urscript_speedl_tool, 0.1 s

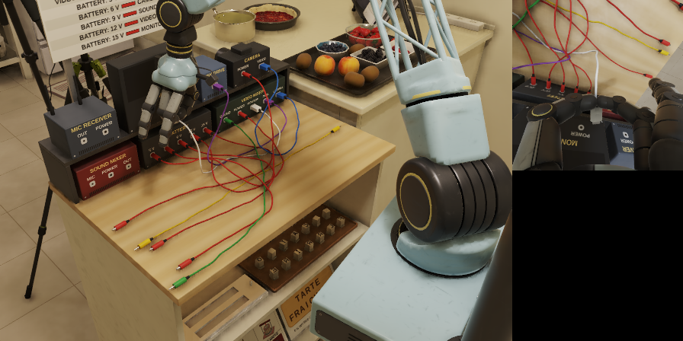R -202 635 1096, -12 99 -2, -46 -7 -88, 0, tips 0 -13 158, 30 96 176, 0 7 161, -30 95 176. Camera 832, 0 59 81, 100 0 0

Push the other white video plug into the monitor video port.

speedl(in_tool([-0.006, -0.112, -0.002, 0.07, -0.02, 0.73]), a=5)
rq_move(255)
set_thumb([0.000, 0.000, 0.000])
set_index([0.000, 0.000, 0.000])
set_middle([0.000, 0.000, 0.000])
set_ring([0.000, 0.000, 0.000])
